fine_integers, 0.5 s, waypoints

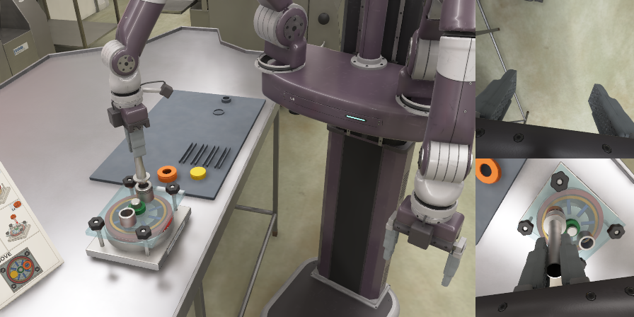R 446 -333 1036, 0 0 -100, 35 94 0, 18. L 377 311 993, 0 0 -100, 0 100 0, 94. Base. Camera 1026 430 1630, -64 -52 -56, -61 79 -3
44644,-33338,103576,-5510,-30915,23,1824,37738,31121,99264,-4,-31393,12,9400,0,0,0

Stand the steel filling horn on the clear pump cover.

44598,-33311,102976,-5515,-30928,26,0,37693,31135,99275,-3,-31406,-3,9400,-20,-2,0
